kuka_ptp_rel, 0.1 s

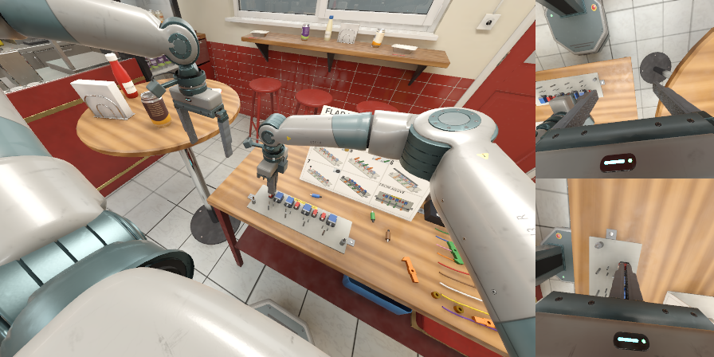R joints 94 -14 -105 79 -82 75 2, 499 226 42, -1 0 -100, 100 -1 -1, 4. L joints -17 119 21 126 114 -75 43, 428 408 230, 0 0 -100, 0 100 0, 128. Torso joints 710. Base. Camera 122 40 573, 59 32 -74, 48 -88 0

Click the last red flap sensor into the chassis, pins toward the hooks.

R: PTP_REL {A1 0.20, A2 -0.01, A3 0.17, A4 0.04, A5 0.16, A6 0.15, A7 0.02}
R: GRIP(6.6)
